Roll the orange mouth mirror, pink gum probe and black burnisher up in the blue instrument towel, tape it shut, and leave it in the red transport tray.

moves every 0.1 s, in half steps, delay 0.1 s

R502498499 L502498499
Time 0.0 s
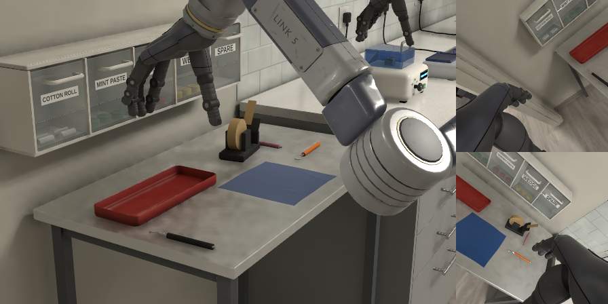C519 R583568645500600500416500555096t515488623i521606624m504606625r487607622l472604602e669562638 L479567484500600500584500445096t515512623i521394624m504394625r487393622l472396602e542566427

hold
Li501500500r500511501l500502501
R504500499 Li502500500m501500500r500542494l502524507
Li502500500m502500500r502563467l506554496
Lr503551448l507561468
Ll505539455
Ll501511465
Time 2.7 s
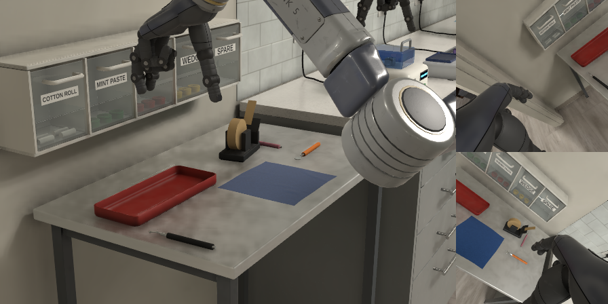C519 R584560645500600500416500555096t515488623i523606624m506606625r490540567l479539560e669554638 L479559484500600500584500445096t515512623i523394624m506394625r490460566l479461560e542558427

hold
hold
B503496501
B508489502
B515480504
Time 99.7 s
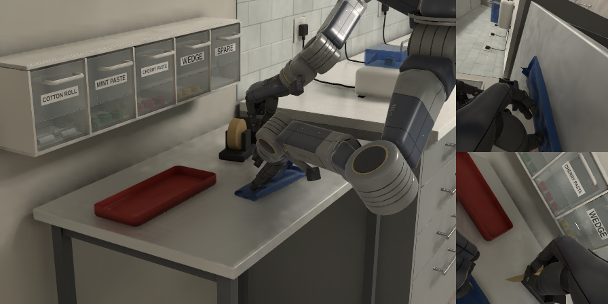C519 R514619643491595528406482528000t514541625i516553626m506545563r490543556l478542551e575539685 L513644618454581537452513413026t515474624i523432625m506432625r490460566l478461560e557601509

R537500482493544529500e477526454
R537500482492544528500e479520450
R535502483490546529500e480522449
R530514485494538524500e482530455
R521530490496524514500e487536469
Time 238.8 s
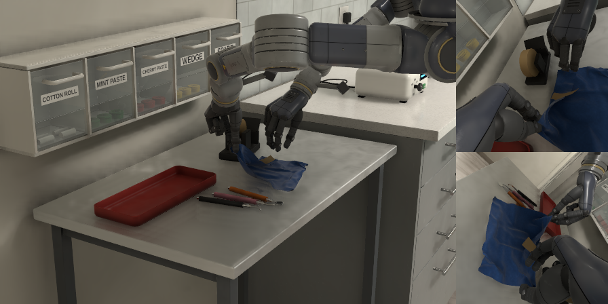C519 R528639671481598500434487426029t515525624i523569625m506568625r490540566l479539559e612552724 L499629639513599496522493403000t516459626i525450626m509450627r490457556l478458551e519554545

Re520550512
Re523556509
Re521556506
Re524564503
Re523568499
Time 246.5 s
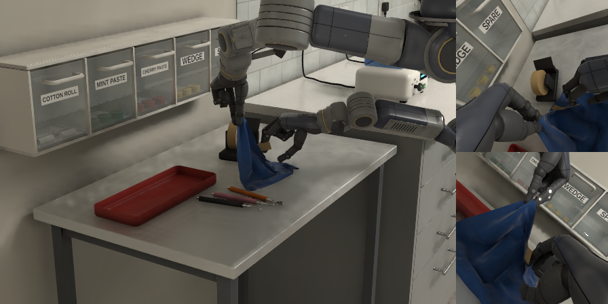C519 R523640659449585514418447521029t515525624i523569625m506568625r490540566l479539559e644634666 L501615645505600501521500402000t516459626i525450626m509450627r490457556l478458551e520544546

R504502502490536522500
R501498502488542526500
R499498498489542527500
R497500500488542529500e492496404
R493502501488542529500
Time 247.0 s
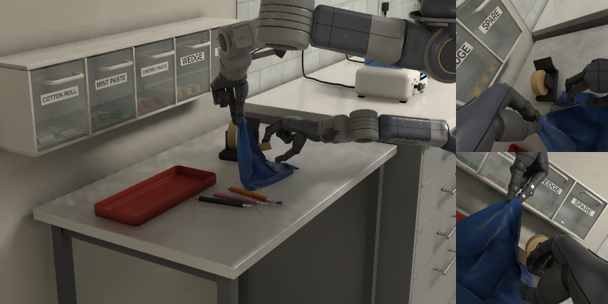C519 R523640660440576523439437548029t515525624i523569625m506568625r490540566l479539559e645635654 L501615645505600501521500402000t516459626i525450626m509450627r490457556l478458551e520544546

R487502500488542526500
R482502500488536523500
R480498504493522516500
R482498510
R486500512
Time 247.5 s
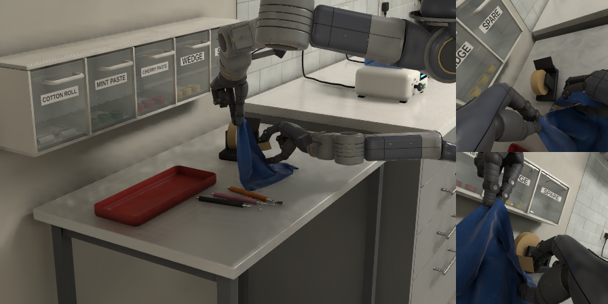C519 R518640660434566537473434570029t515525624i523569625m506568625r490540566l479539559e638630629 L501615645505600501521500402000t516459626i525450626m509450627r490457556l478458551e520544546

R488498510
R486500509
R486500509
hold
hold
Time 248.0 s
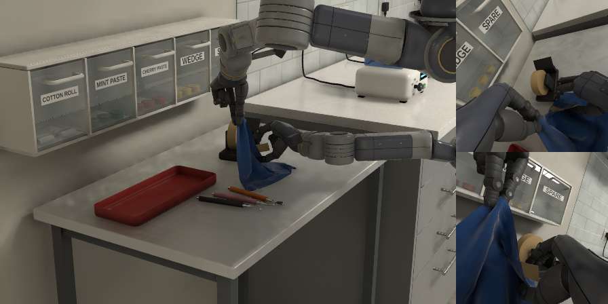C519 R513641663434565537473433570029t515525624i523569625m506568625r490540566l479539559e633629626 L501615645505600501521500402000t516459626i525450626m509450627r490457556l478458551e520544546

R503498500
hold
Rt500503500i500496500m500496500
R503498503t500504500i500495500m500495500
R504494507
R506492513t500503501
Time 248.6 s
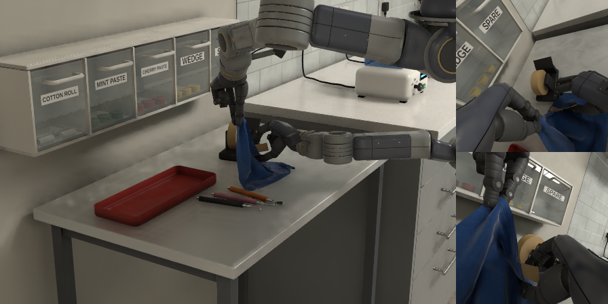C519 R513640663434565537473433570022t515528624i523565625m506564625r490540566l479539559e633629626 L501615645505600501521500402000t516459626i525450626m509450627r490457556l478458551e520544546

R509492516502498499500t500502499i500498499m500498499
R510494521505492493500t500501500i500499500m500499500
R511496522505486488500m500501500e514508520
R510496521507482484500m500501501e514508520
R508496519504482483500e510506515
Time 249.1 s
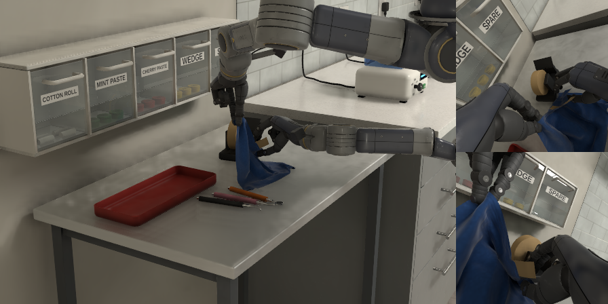C519 R515639668436569534464433565018t516530624i523563625m506563625r490540566l479539559e635630629 L501615645505600501521500402000t516459626i525450626m509450627r490457556l478458551e520544546

R509496516502488490500e508504509
R509496511
R506498508
hold
R504500502500500500500
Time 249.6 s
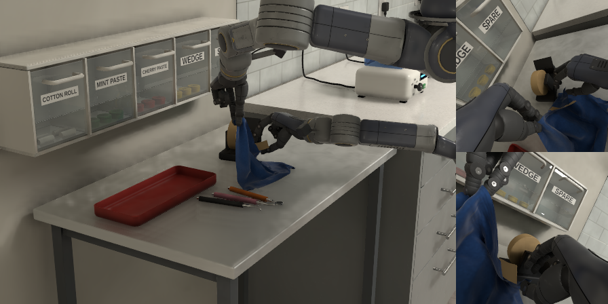C519 R516639671438572531455435561019t516530624i523563625m506564626r490540566l479539559e638631632 L501615645505600501521500402000t516459626i525450626m509450627r490457556l478458551e520544546

hold
R503498500
hold
R499502498499498496500
R497506497497498490500
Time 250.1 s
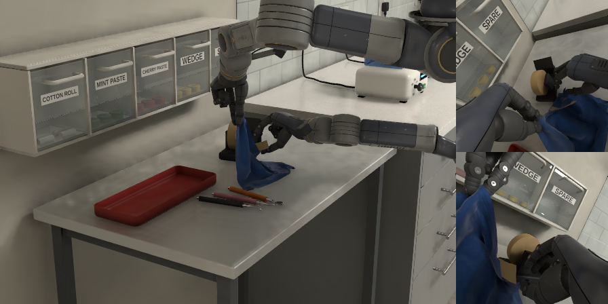C519 R516639671438572531454435561018t516530624i523563625m506564626r490540566l479539559e638631632 L501615645505600501521500402000t516459626i525450626m509450627r490457556l478458551e520544546

R495508497496498485500
R493506498496498485500
R494502500497498490500
R500500500
hold
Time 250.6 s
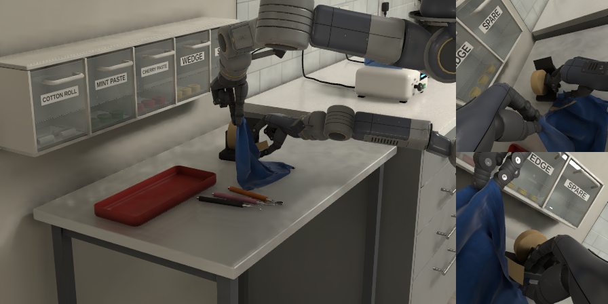C519 R514641670446580527446443562018t516530624i523563625m506564626r490540566l479539559e633629626 L501615645505600501521500402000t516459626i525450626m509450627r490457556l478458551e520544546

hold
hold
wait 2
R501500502
hold
hold
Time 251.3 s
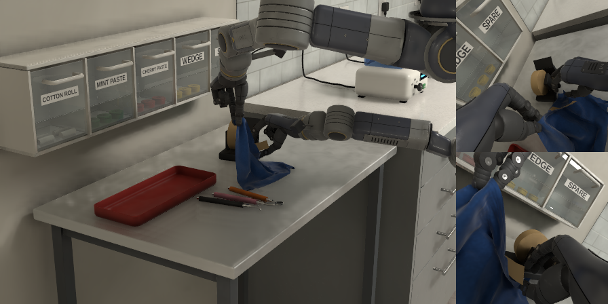C519 R514641671446580527446443562018t516530624i523563625m506564626r490540566l479539559e633629626 L501615645505600501521500402000t516459626i525450626m509450627r490457556l478458551e520544546

hold
R506502500501494492500
R507504499499490483500
R503506500498488479500
R499506498498486479500
R499504498498490486500
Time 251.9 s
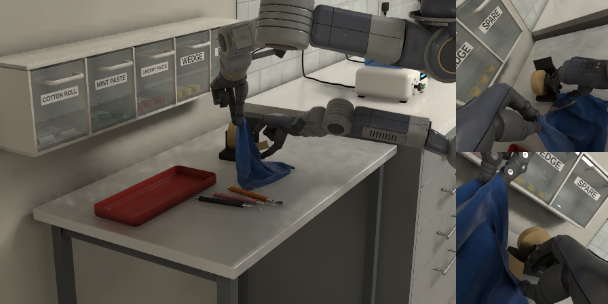C519 R515642670453585523437449559018t516530624i523563625m506564626r490540566l479539559e631628625 L501615645505600501521500402000t516459626i525450626m509450627r490457556l478458551e520544546

hold
hold
hold
hold
hold
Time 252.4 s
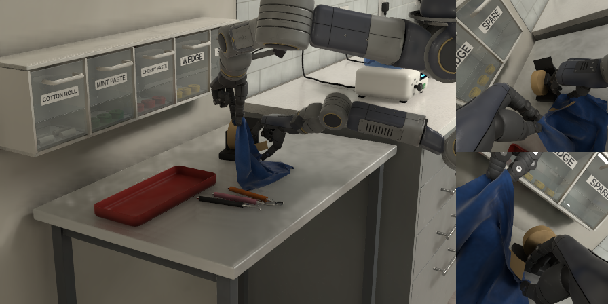C519 R515643670458588521431454556018t516530624i523563625m506564626r490540566l479539559e628628625 L501615645505600501521500402000t516459626i525450626m509450627r490457556l478458551e520544546

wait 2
R503500500500496497500t499504500i500495500m500494499
R502502499501494492500
R502502499499494490500t500504500i500495500m500494500
R503500497498494491500t500504500i500495500m500495500e485492492
R503500500498496491500t500504500i500495500m500495500
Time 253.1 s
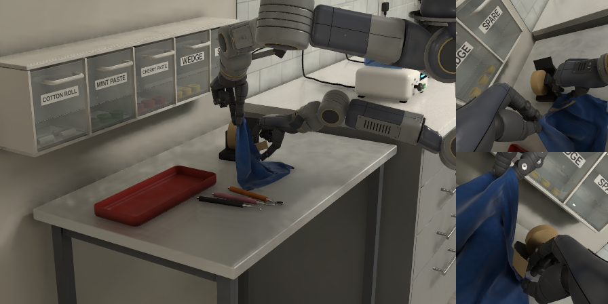C519 R515644670463591519426458553009t515534624i523558626m506557625r490540566l479539559e627628625 L501615645505600501521500402000t516459626i525450626m509450627r490457556l478458551e520544546

R502502499498496491500t500504500i500494500m500495500e483488483
R503502497498496494500t500504500i500494500m500495500
R504500499499496496500t500504500i500494499m500495500
R504500502499498496500t500504500i500495499m500495500
R503500500499500496500t500505500i500496499e486490486
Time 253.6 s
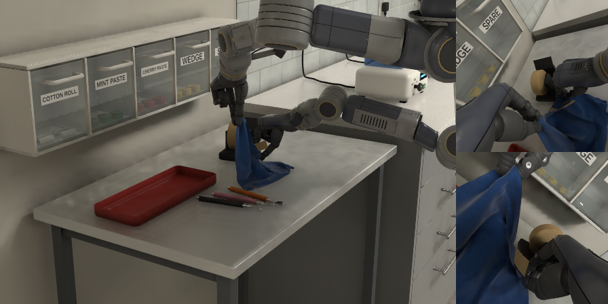C519 R515644669468593516422464551000t515538625i524550626m506550626r490540566l479539559e624626622 L501615645505600501521500402000t516459626i525450626m509450627r490457556l478458551e520544546

Rt500507500e490490485
R502498499t500508499
Rt501506498i499497499m499496498
Rt501510496i498495498m499493496r500501499l500500499
Rt501514494i497493497m499491495r500500497l500500497
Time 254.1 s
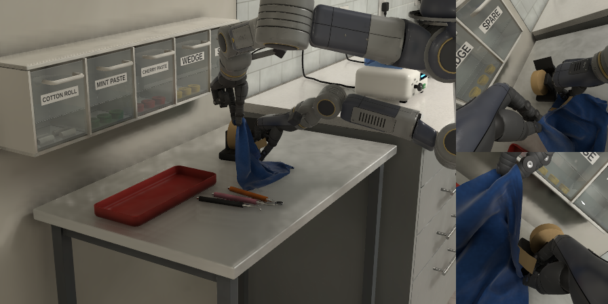C519 R515644669469594516421465551000t515540626i525549625m506550627r490540566l479539559e623624620 L501615645505600501521500402000t516459626i525450626m509450627r490457556l478458551e520544546

Rt502516494i497493497l501500497
Rr500500497
Rt502515495r500500497l501501497
hold
Rr500500497l500500498
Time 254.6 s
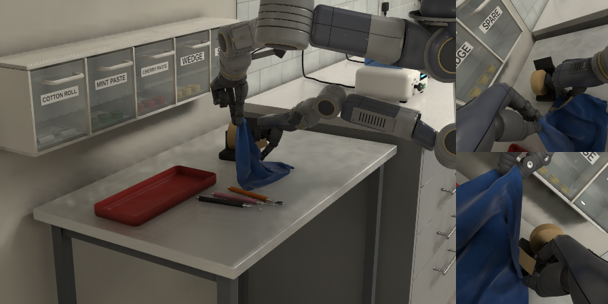C519 R515644669469594516421465551000t514540625i524548625m507549626r490540561l479540555e623624620 L501615645505600501521500402000t516459626i525450626m509450627r490457556l478458551e520544546

Rr500501497l500500498
Rl500500498
R504496502r500501498l500501498
R510488505r500501498
R516478507500498500500l500501499
R522468510499492498500r500501499l500501499
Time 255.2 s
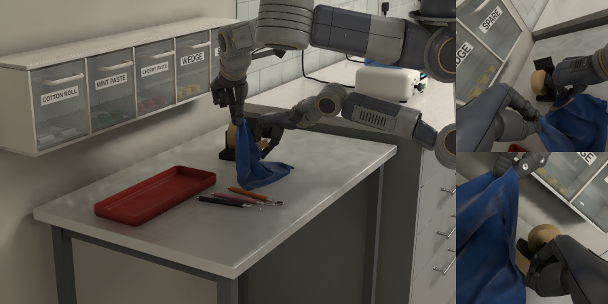C519 R516643670469594516421465551000t514540625i524548625m507549626r490541557l478540552e623624620 L501615645505600501521500402000t516459626i525450626m509450627r490457556l478458551e520544546

R523462515498486494500r499501499e486496502
R524460519499482493500e475488492
R524460519499482493500r500501499e468484487
R524460516498482494500e463480487
R523462517498482494500e458478488
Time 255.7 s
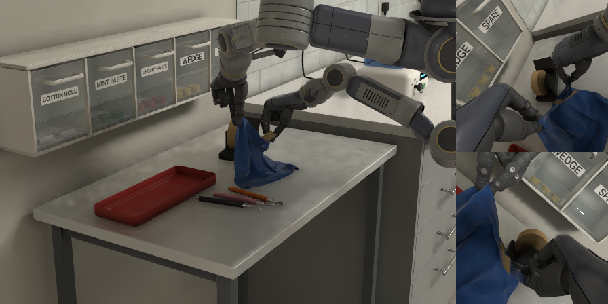C519 R522633674472596511413470540000t514540625i524548625m507549626r490542556l478541551e619623620 L501615645505600501521500402000t516459626i525450626m509450627r490457556l478458551e520544546

R515476511e471484493
Re487494498
R503498500
hold
hold
hold
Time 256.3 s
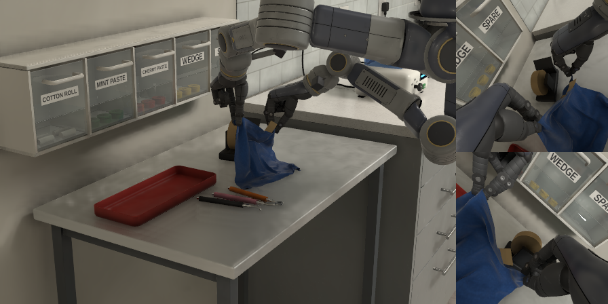C519 R524628675474596508410473534000t514540625i524548625m507549626r490543556l478541551e614620618 L501615645505600501521500402000t516459626i525450626m509450627r490457556l478458551e520544546

hold
R503498500500498500500
R503494500e498492501 L503492500e498496501
R503484500e500482500 L503482500e498486501
R503472500e500472500 L503472500e498474501
R504462502e497462500 L504462502e500466503
R504452502e494456500 L504452502e498458501
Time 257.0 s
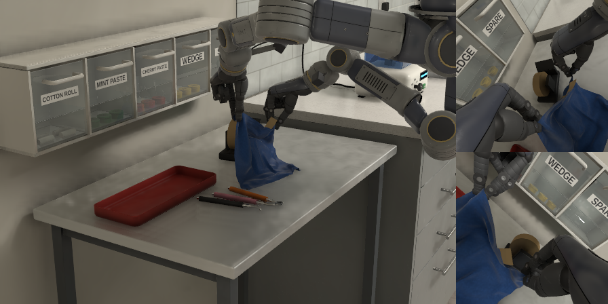C519 R524625675474596508410473534000t514540625i524548625m507549626r490543556l478541551e614616618 L501611645506600501521500402000t516459626i525450626m509450627r490457556l478458551e520541546

R503444500e490452498 L503444500e500456500
R503450500e493454498 L503450500e500458500
R503458500e497458500 L503458500e498460501
R501460502e498460501 L503460500e498462501
R501458502e498458501 L503458500e498462501
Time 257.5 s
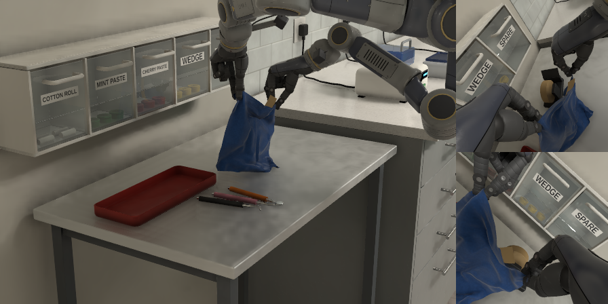C519 R524612675474596508410473534000t514540625i524548625m507549626r490543556l478541551e613604618 L501598645505600501521500402000t516459626i525450626m509450627r490457556l478458551e521529546

R503458500e500458500 L503456500e498460501
R503458500e499458498 L503456500e498460501
R503456500e497458500 L503458500e500460503
R504456502e497458500 L503458500e498462501
R504458502e498458501 L504458502e498462501
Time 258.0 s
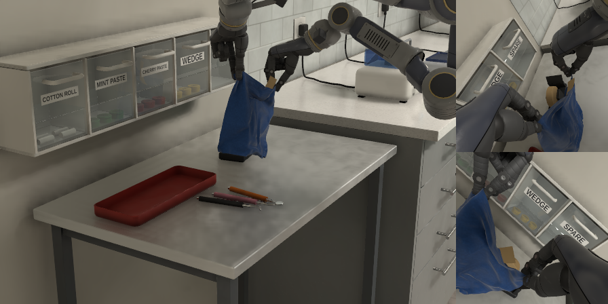C519 R524600675474596508410473534000t514540625i524548625m507549626r490543556l478541551e613592618 L501586645505600501521500402000t516459626i525450626m509450627r490457556l478458551e521517545

R503458500e498458501 L504456502e498460501
R503458500e497458500 L503456500e500460503
R503460500e497460500 L503460500e498462501
R503460500e498460501 L503462500e498464501
R503460500e500460500 L503460500e498464501
